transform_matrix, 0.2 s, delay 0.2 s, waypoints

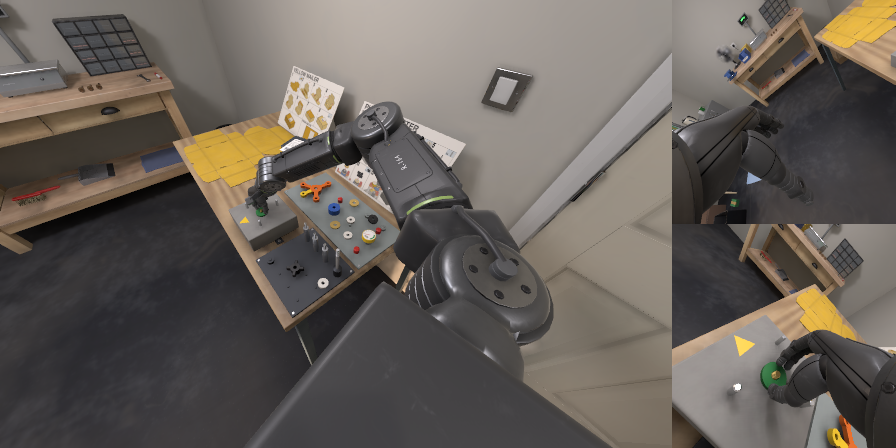R 639 -286 71, -1 2 -100, 100 -1 -1, 27, tips 13 21 104, 20 59 105, 5 62 105, -8 34 51, -18 33 46. L 502 202 341, 0 0 -100, -100 0 0, 81, tips 13 10 103, 18 -89 104, 3 -90 105, -11 -90 102, -24 -88 86. Base. Head -48 49. Camera 107 -58 592, 44 -49 -75, -74 -67 0
right matrix: 0.010 1.000 -0.005 0.639 1.000 -0.010 0.021 -0.286 0.021 -0.006 -1.000 0.071; gripper: 0.027; thumb: 0.013 0.021 0.104; index: 0.020 0.059 0.105; middle: 0.005 0.062 0.105; ring: -0.008 0.034 0.051; little: -0.018 0.033 0.046
left matrix: 0.002 -1.000 -0.003 0.502 -1.000 -0.002 -0.001 0.202 0.001 0.003 -1.000 0.341; gripper: 0.081; thumb: 0.013 0.010 0.103; index: 0.018 -0.089 0.104; middle: 0.003 -0.090 0.105; ring: -0.011 -0.090 0.102; little: -0.024 -0.088 0.086
base: 0.000 0.000 0.000
head: -0.838 0.847

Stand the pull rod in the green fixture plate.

right matrix: 0.080 0.997 0.012 0.552 0.990 -0.081 0.112 -0.310 0.113 0.003 -0.994 0.101; gripper: 0.040; thumb: 0.013 0.014 0.104; index: 0.020 0.065 0.105; middle: 0.005 0.065 0.105; ring: -0.008 0.034 0.053; little: -0.018 0.033 0.048
left matrix: 0.002 -1.000 -0.001 0.502 -1.000 -0.002 0.000 0.201 0.000 0.001 -1.000 0.341
head: -0.822 0.849
